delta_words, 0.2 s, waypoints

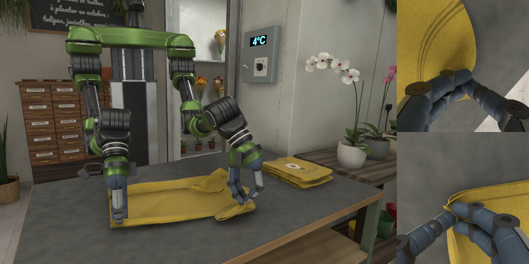R -192 331 531, 1 100 -3, -29 3 96, 0, tips 0 -16 143, 12 -4 144, -12 -5 144. L 125 306 576, 2 100 -5, 81 -5 -58, 0, tips 0 7 145, 12 1 146, -12 -4 147. Base. Camera 1166, 0 22 98, 100 -1 0

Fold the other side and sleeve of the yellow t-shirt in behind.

R left 2 up 7 away 6 tipnear 2 tipright 1t500509497i500494497m500494496 L left 4 up 20 away 20 tipnear 1 cw 3 tipright 1t500484491i500510494m500514493
